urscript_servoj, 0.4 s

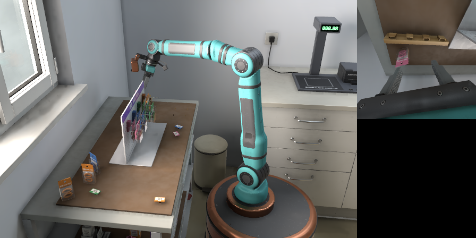R joints 24 4 94 16 68 -51, 717 -227 994, 34 13 -93, -39 92 -1, 70. Camera 76 1535 1768, 21 -85 -48, -97 -24 -1
servoj([0.4160, 0.0621, 1.6369, 0.2842, 1.1833, -0.8878])
rq_move(93)

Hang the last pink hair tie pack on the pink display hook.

servoj([0.4829, 0.1870, 1.5589, 0.3784, 1.1444, -1.0287])
